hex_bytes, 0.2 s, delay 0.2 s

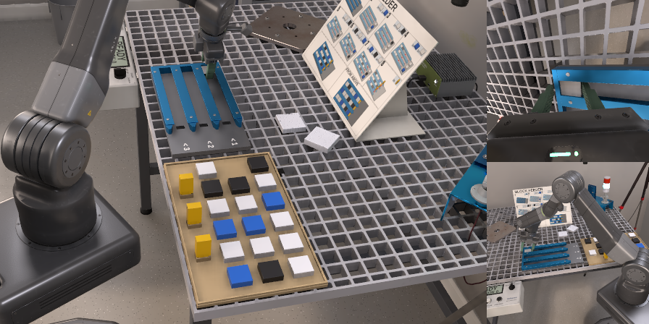R -42 870 1465, -8 94 32, 23 33 -92, 52. Camera 1771, 4 63 77, 100 -6 0

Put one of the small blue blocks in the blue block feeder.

81894470877880F7FB879
